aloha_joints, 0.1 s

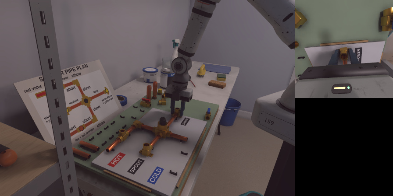R joints 62 44 120 0 16 87, 270 -389 71, 0 0 -100, -52 85 0, 32. Torso joints 548. Base. Camera 832 246 509, -49 -77 -40, -85 52 3
[1.074, 0.766, 2.099, -0.004, 0.277, 1.526, 0.29, 0.548, 0.000, 0.000, 0.000]

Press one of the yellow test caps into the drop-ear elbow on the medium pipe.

[1.074, 0.727, 2.108, -0.004, 0.307, 1.525, 0.35, 0.548, 0.000, 0.000, 0.000]
